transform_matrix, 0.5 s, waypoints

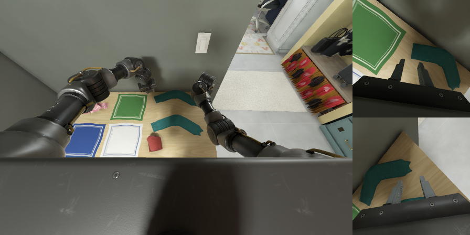R 640 -177 943, 26 -8 -96, -53 -85 -8, 44. L 685 190 947, 29 4 -96, 36 -93 8, 35. Base. Head 0 62. Camera 115 0 1612, 47 0 -88, 0 -100 0
right matrix: 0.810 -0.526 0.260 0.640 -0.526 -0.847 -0.076 -0.177 0.260 -0.075 -0.963 0.943; gripper: 0.044
left matrix: 0.886 0.358 0.294 0.685 0.364 -0.931 0.036 0.190 0.287 0.076 -0.955 0.947; gripper: 0.035
base: 0.000 0.000 0.000
head: 0.001 1.081

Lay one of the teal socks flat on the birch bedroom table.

right matrix: 0.782 -0.559 0.277 0.689 -0.542 -0.828 -0.142 -0.175 0.309 -0.039 -0.950 0.957; gripper: 0.041
left matrix: 0.875 0.370 0.312 0.735 0.364 -0.928 0.081 0.180 0.319 0.042 -0.947 0.961; gripper: 0.032
